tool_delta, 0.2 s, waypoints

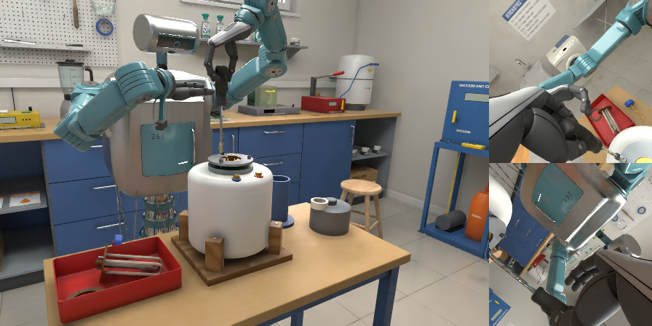R -103 52 899, 86 3 51, -51 0 86, 45, tips 15 17 124, 21 77 126, 4 77 125. L -59 15 928, 0 100 -1, 86 0 52, 22, tips 15 -28 124, 21 -67 125, 4 -64 125. Base. Camera 1243, 1 26 97, 100 -3 0

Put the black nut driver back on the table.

R501500540500500500501t500500500i500500500m500500500 L500500500500500499486t504468487i499521492m501511495 B500500500
